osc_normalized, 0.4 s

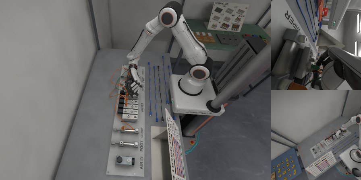R 503 55 78, 54 68 -49, -77 63 3, 0, tips 20 53 155, 27 80 158, 9 64 89, -14 61 79, -32 60 72. Base. Camera 460 617 903, -2 -60 -80, -100 -5 6

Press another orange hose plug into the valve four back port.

[-0.003, -0.002, -0.072, 0.008, 0.014, 0.001, 1.00, 0.000, 0.000, 0.000, 0.000, 0.000, 0.000, 0.000, 0.000, 0.000, 0.000, 0.000, 0.000, 0.000, 0.000, 0.000, 0.000, 0.000, 0.000]
